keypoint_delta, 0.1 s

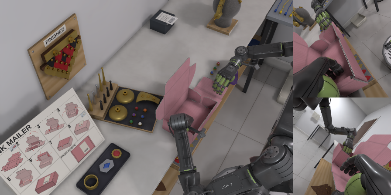R 384 1236 1052, -34 83 -45, -50 -56 -66, 56, tips 16 11 124, 21 82 126, 4 82 125, -13 82 122, -26 82 111. L 170 1242 805, -11 99 -1, -50 -6 -86, 58, tips 14 -10 124, 20 -83 125, 4 -82 125, -12 -78 122, -27 -80 109. Base. Camera 1262, 0 77 63, 100 0 0

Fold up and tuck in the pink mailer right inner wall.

R495462498484483479511510515t500513498i500494499m500496499r500497500l499497499 L502512501500497496495502488t501498500i501500500m500500500r500500500l500500500 B500500500
